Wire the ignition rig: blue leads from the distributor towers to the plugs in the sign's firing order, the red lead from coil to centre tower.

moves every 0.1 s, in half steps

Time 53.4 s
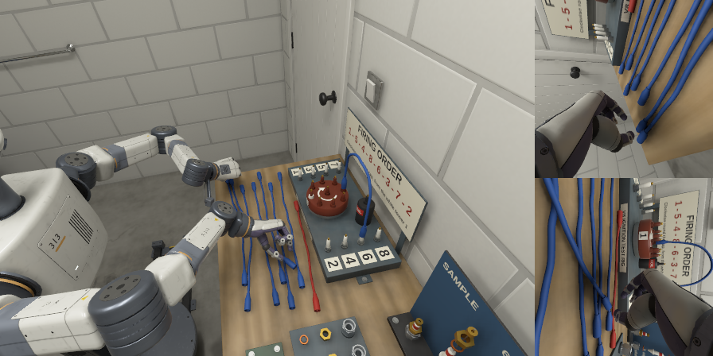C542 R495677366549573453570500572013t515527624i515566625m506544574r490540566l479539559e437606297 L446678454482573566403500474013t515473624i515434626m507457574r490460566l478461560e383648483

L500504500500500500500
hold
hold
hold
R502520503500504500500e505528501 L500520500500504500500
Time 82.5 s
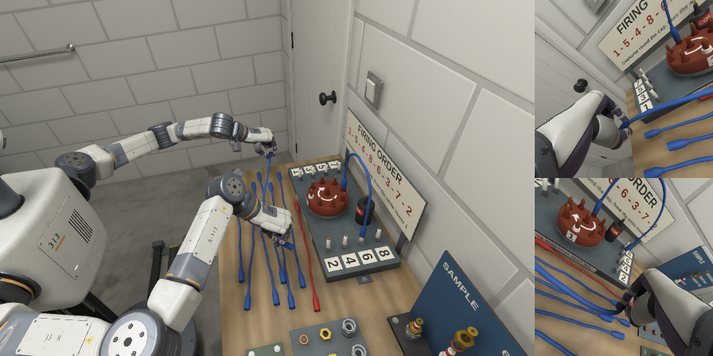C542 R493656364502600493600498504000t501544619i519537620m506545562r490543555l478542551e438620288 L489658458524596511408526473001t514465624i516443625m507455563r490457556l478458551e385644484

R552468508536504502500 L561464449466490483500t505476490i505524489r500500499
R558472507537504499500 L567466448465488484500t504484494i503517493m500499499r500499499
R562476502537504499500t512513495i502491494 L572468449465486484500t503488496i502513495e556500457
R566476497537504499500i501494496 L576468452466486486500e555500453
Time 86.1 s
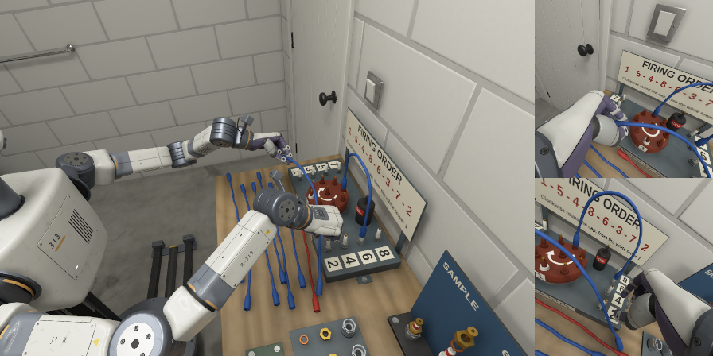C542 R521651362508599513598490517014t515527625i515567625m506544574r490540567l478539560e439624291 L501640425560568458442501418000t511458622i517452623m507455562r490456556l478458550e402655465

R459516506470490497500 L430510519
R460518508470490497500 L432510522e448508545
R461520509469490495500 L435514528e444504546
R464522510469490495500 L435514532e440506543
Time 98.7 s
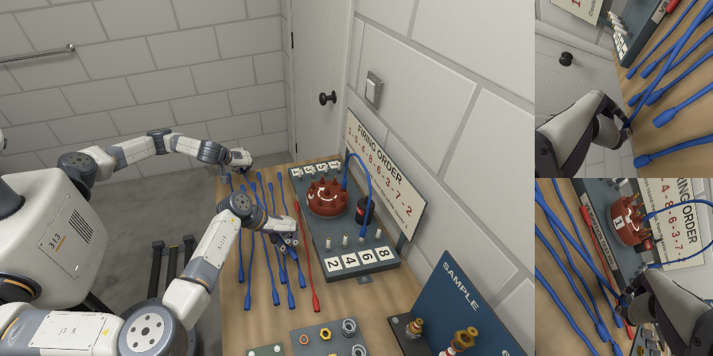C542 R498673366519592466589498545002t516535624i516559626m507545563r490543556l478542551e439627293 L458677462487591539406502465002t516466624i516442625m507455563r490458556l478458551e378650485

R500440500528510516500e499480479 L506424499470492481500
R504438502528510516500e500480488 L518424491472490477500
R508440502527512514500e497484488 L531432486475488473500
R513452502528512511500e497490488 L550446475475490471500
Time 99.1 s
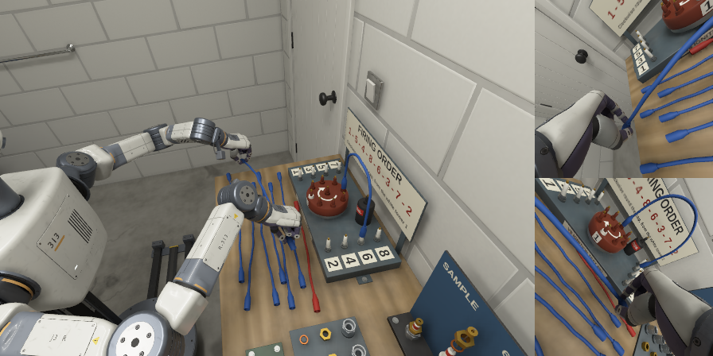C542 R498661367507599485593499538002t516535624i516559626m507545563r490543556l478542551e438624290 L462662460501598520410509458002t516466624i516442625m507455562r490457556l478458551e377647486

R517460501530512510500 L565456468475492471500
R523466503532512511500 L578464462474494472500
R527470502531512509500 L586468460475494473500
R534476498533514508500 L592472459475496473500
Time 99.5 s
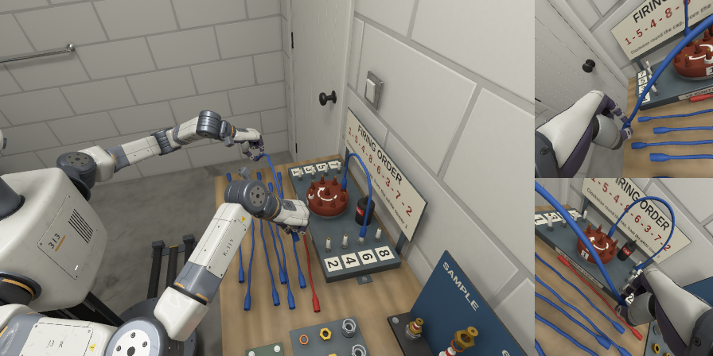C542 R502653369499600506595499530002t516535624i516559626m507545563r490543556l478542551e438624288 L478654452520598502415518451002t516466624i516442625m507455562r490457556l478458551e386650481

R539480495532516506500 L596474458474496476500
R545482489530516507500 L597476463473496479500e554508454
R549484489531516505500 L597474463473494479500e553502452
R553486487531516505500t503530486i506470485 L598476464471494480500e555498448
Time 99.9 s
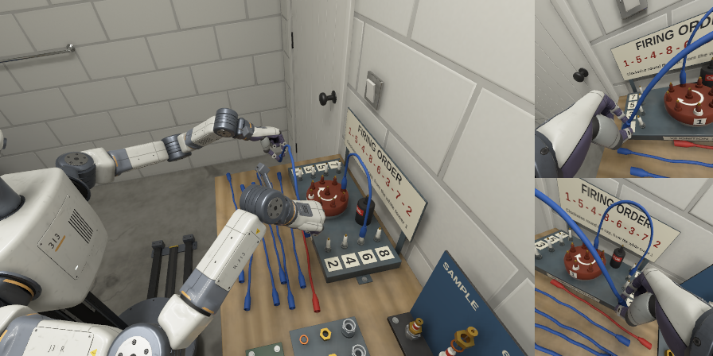C542 R511649368496596528598499518002t516535624i516559626m507545563r490543556l478542551e438626287 L499648444535592485420521444002t516466624i516442625m507455562r490457556l478458551e398652471

R555490486533518504500 L599476463471494483500
R559494485533518504500 L598480464467492485500
R563500488534518503500 L596482461467490487500
R560504492536516502500 L590488460468488489500
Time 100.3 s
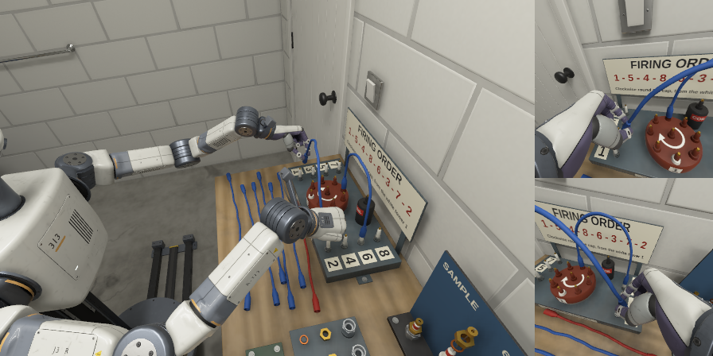C542 R523647366498586550600499506002t515535624i516559626m507545563r490543556l478542551e438630289 L519644435546583467425516436002t516466624i516442625m507455562r490457556l478458551e410650458

R559508493536516502500 L584494457466488490500
R552512494535516500500 L570502458465486493500
R547512497534514498500 L559510458466482495500
R535512493522510498500 L544520469479478496500
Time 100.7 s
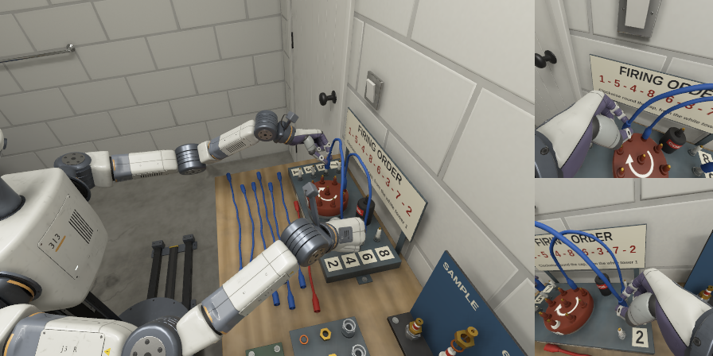C542 R535649366503571570600500495002t515535624i516559626m507545563r490543556l478542551e438635293 L535643426553570453432503427002t515466624i516442625m507455562r490457556l478458551e418647445

R526508485509508499500 L532524479490478499500
R513504487502506499500 L517516490497482499500
L506508494500490500500
R500500500 L500504500
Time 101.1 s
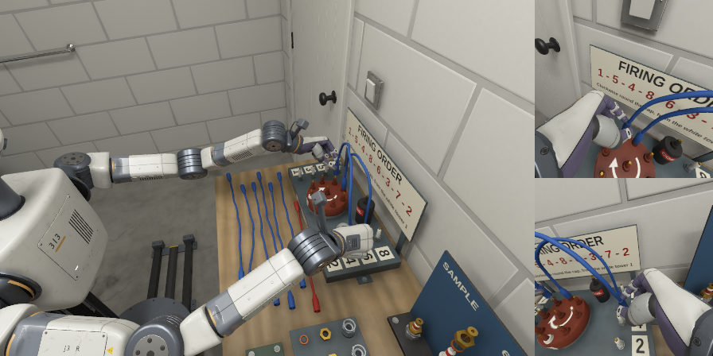C542 R539650364507568573600500491002t515535624i516559626m507545563r490543556l478542551e438636294 L539647423559568457441500419002t515466624i516442625m507455562r490457556l478458551e420647438

L500502500500498500500
hold
hold
hold
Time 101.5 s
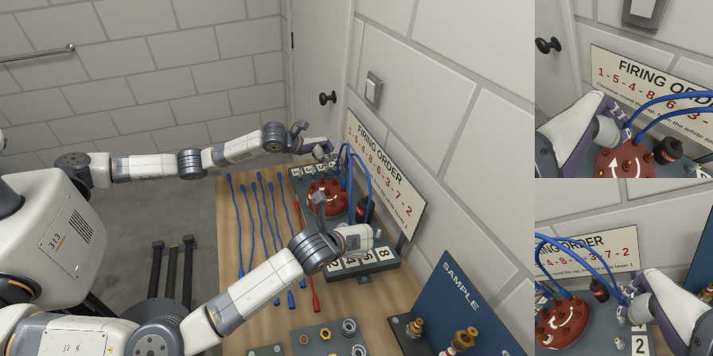C542 R539650364507568573600500491002t515535624i516559626m507545563r490543556l478542551e438636294 L540647423560568457442500418002t515466624i516442625m507455562r490457556l478458551e421647438

L500504504t505467483i507533482
L501510509t505465482i507534481
L500514507t505464482i507535481
L499514503
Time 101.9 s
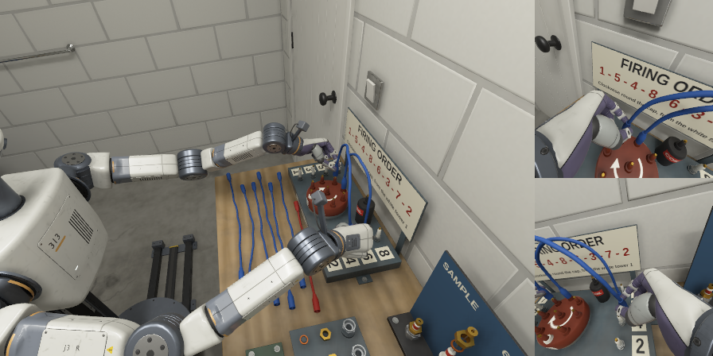C542 R539650364507568573600500491002t515535624i516559626m507545563r490543556l478542551e438636294 L540649424560568457442500418002t515466624i516442625m507455562r490457556l478458551e420648439

L499516498502500499500i507535480
L499522498502500496500
L499528498e494514509
L498532501502500499500
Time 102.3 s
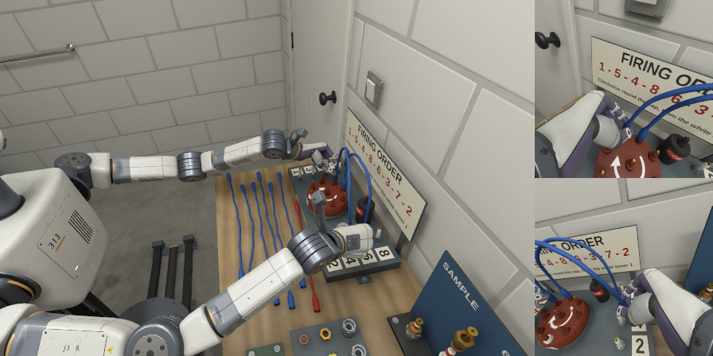C542 R539650364507568573600500491002t515535624i516559626m507545563r490543556l478542551e438636294 L539653424561567458442502419002t516466624i516443625m507455562r490457556l478458551e419651439

L499536503501496502500
L501540502500492504500
L503544501501486506500
L503542501501482506500
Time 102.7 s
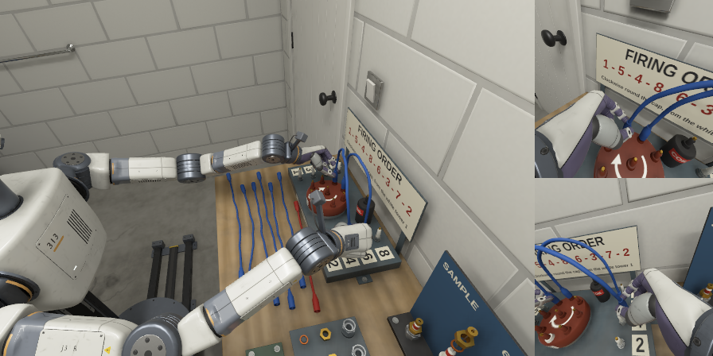C542 R538649364507568573600499491002t515535624i516559626m507545563r490543556l478542551e438635294 L539655424564567463447503415002t517466624i517442625m507455562r490457556l478458551e419652439

L504546500500480507500i507536479
L504546500501480509500
L504540500501486506500
L504534500
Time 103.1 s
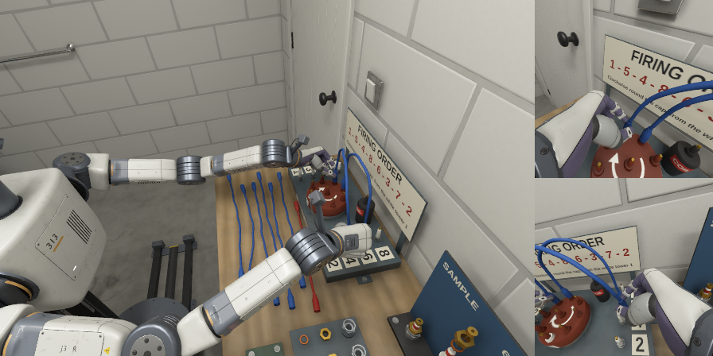C542 R538649364507568573600499491002t515535624i516559626m507545563r490543556l478542551e438636294 L539655424568567470456503410002t518466624i517442625m507455562r490457556l478458551e419652436

L504522500499496503500
L504510500499498503500
L504510500
L504510500
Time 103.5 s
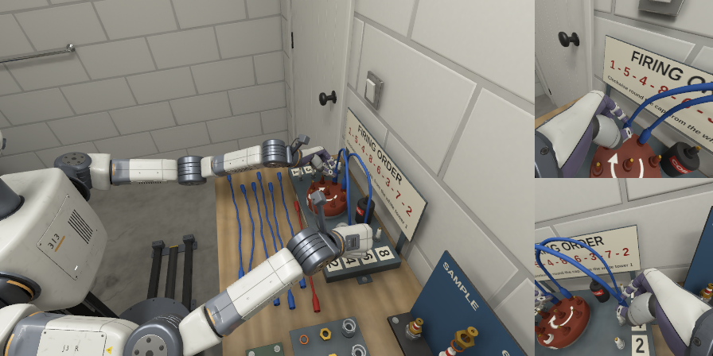C542 R538650364507568573600500491002t515535624i516559626m507545563r490543556l478542551e438636294 L539655424568567470457503410002t516466624i516443625m507455562r490457556l478458551e420652436

hold
hold
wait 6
L503506501500500500500t502479492i504521491
L503504501t500498499i500502499
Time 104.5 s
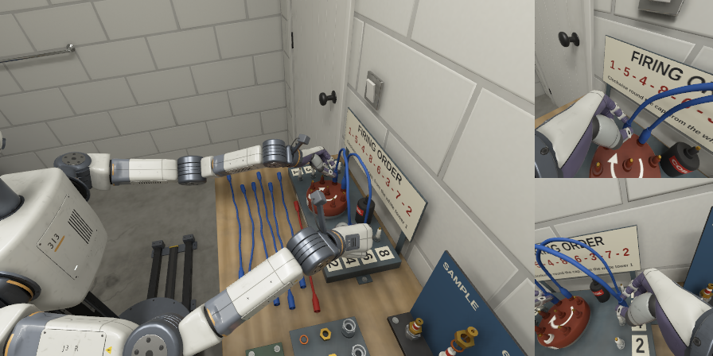C542 R538650364507568573600500491002t515535624i516559626m507545563r490543556l478542551e438635294 L539655424568567470457503410002t516466624i516442625m507455562r490457556l478458551e420652436

L503502501t500502500i500498500
Lt500503500i500496500
Lt500506500i500493500m500500502r500501502l500501501
L497500502t500506500i499492500m500500504r500502504l500501504
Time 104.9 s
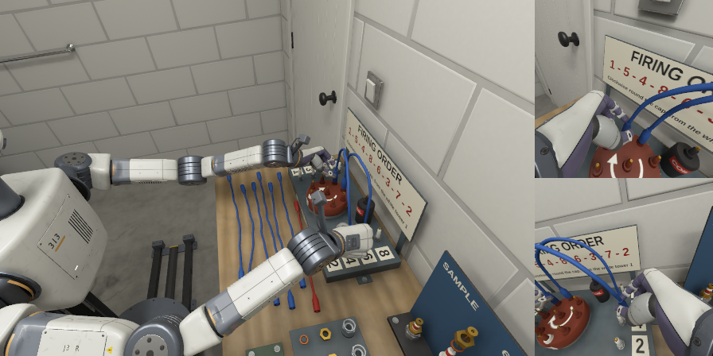C542 R539650364507568573600500491002t515535624i516559626m507545563r490543556l478542551e438635294 L539655424568567470457503410009t516470624i516438625m507455563r490457556l478459551e420652436

L476492507504502502500i499495500m500501508r501503505l501502506
L453486512511506507500t499501501m500501504r500501506
L442488516521512515500m500502505l500500502
L440494517532518523500m500501504r500500504l500500502e483494550
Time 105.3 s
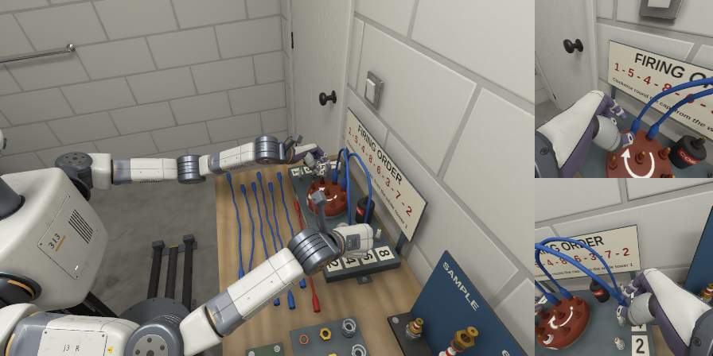C542 R539650364507568573600500491002t515535624i516559626m507545563r490543556l478542551e438635294 L531653426563573472453507412015t515474625i515433625m507456569r490459563l478461557e417655442

L441498519537522527500t500499500m499500505r500500502
L442502521537522527500m499500502r500500502l501501503
L442506521537522527500m500499502l501500502
L442510521537522527500r500500501
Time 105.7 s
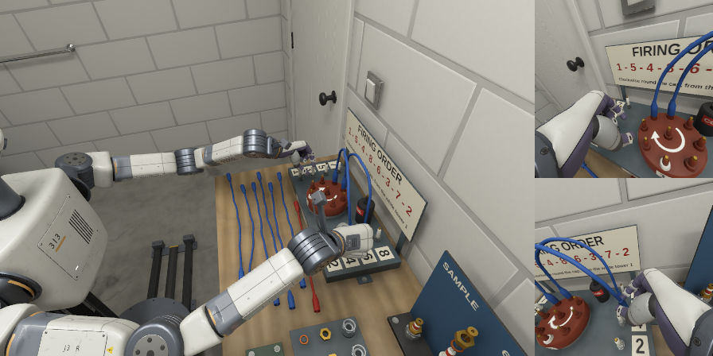C542 R539650364507568573600500491002t515535624i516559626m507545563r490543556l478542551e438636294 L518654431545588486438519424013t515473625i515433625m506457573r490459565l479461559e413653451

L442512521537522527500
L445516521538522528500
L447518520536522529500
L448520518536522529500
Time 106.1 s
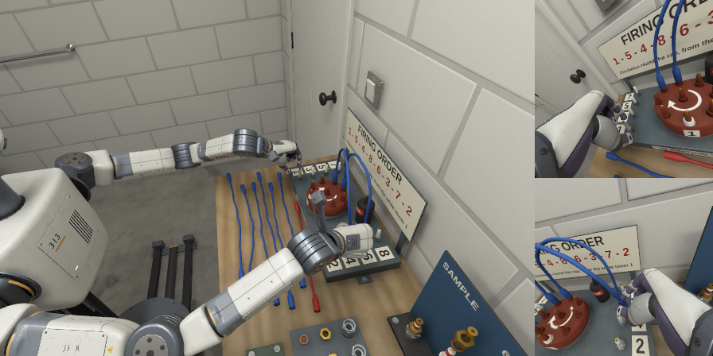C542 R539650364507568573600500491002t515535624i516559626m507545563r490543556l478542551e438636294 L506657436525597506423524441014t515473625i515433625m507456574r490459566l479461560e409651458

L450522514537522527500
L453526512537522527500e485488525
L455530511537522527500e486490523
L459530509537522527500e490490518
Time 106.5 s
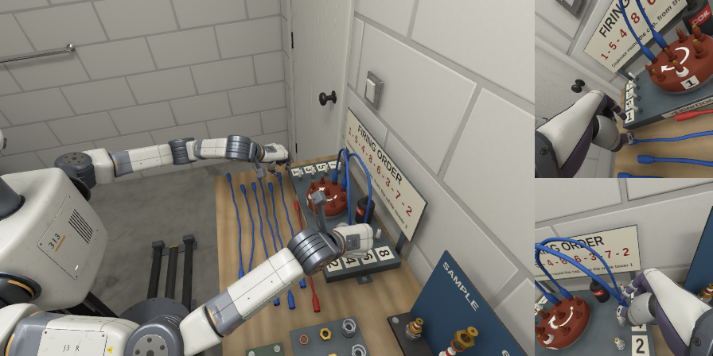C542 R539650364507568573600500491002t515535624i516559626m507545563r490543556l478542551e438635294 L495663439509595529411521460014t515473625i515433625m507456574r490459566l479461560e406649463

L464536506537522527500
Rt502530487 L467538504537522527500
L472542500537522527500
L478544502537520527500
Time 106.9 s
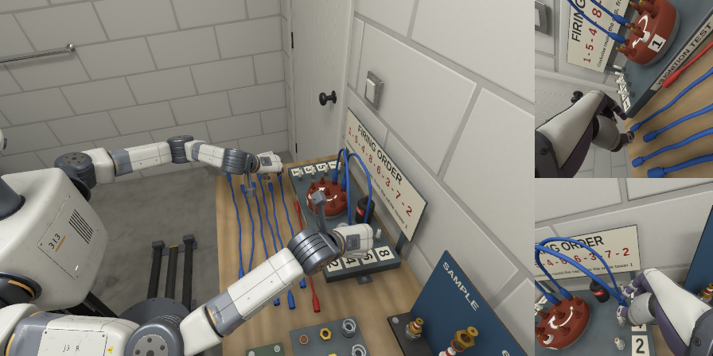C542 R539650364507568573600500491002t514535624i516559625m507545563r490543556l478542551e438636294 L488670441499585552403511479014t515473625i515433625m507456574r490459566l479461560e405649465

L486540499532518523500
L492532498525514518500
L495526499513510511500
L497520499506504506500
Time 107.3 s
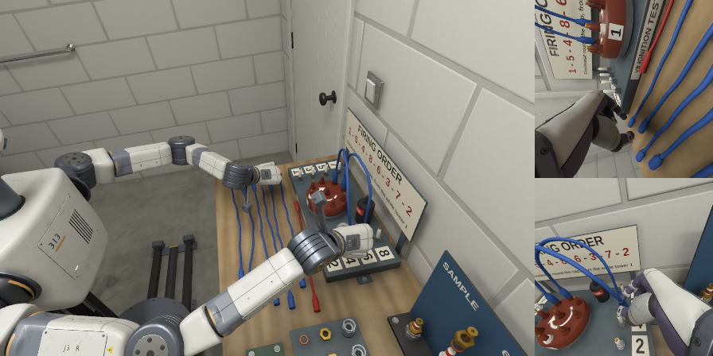C542 R539650364507568573600500491002t514535624i516559625m507545563r490543556l478542551e438636294 L485676441494574567400501491014t515473625i515433625m507456574r490459566l479461560e405650464

L498514501
hold
hold
Rt505530486
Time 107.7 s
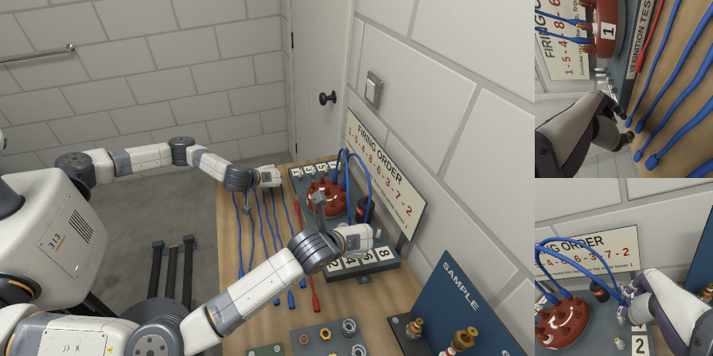C542 R539650364507568573600500491002t514535624i516559625m507545563r490543556l478542551e438636294 L485678441494573568400500491014t515473625i515433625m507456574r490459566l479461560e405650464

hold
R499500498 L501498497
R499500494 L501498495 B500500502
R500500488500502500500 L504500491500502500500 B500500504
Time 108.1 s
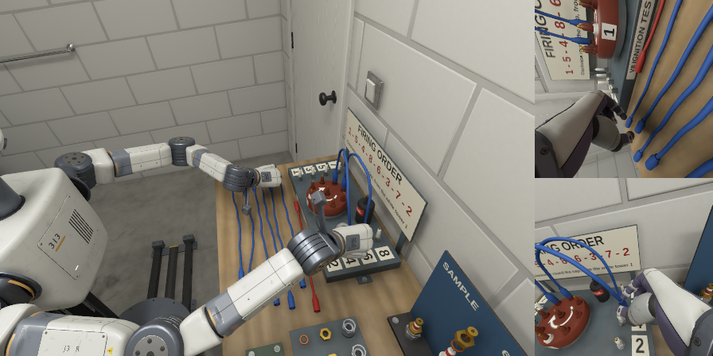C542 R538650364507568573600500491002t515535624i516559626m507545563r490543556l478542551e438636294 L485678441494573568400500491014t515473625i515433625m507456574r490459566l479461560e405650464

R501500483 L507500489 B500500506
R501500478500504500500 L510500485500504500500 B500500507
R501500471500504500500e499498475 L511500479500504500500 B500500509
R500500465500504500500 L512500474500504500500 B500500511
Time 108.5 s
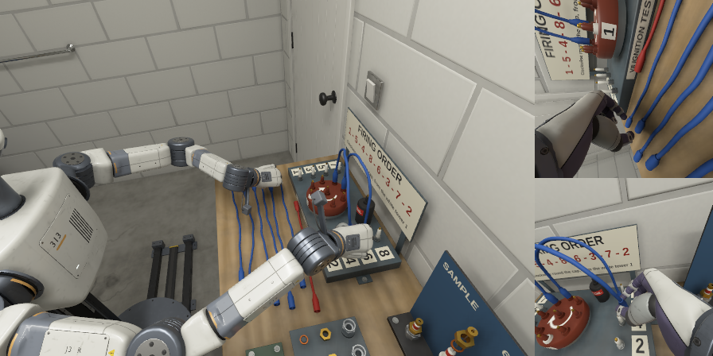C542 R539650364507568573600500491002t515535624i516559626m507545563r490543556l478542551e439636292 L485678441494573568400500491014t515473625i515433625m507456574r490459566l479461560e404650463

R500498461500506500500 L515500470500506500500 B500500512
R499500459501506502500 L517500466500506500500 B500500514
R500500453500506500500 L519500465500506500500 B500500516
R501500448500506500500 L519500463500508500500e519494477 B500500517
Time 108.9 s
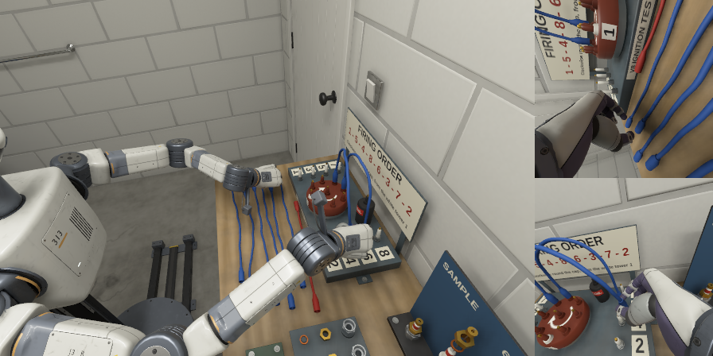C542 R538650364507568573600500491002t515535624i516559626m507545563r490543556l478542551e441637290 L485678441493573568400500491014t515473625i515433625m507456574r490459566l479461560e404650462

R499500444500508500500 L522500459500508500500e519492477 B500500518
R500500442500508500500 L522500454500508500500 B500500519
R500500437500508500500 L524500451500508500500 B500500521
R500500434500508500500 L524500451500510500500 B500500522
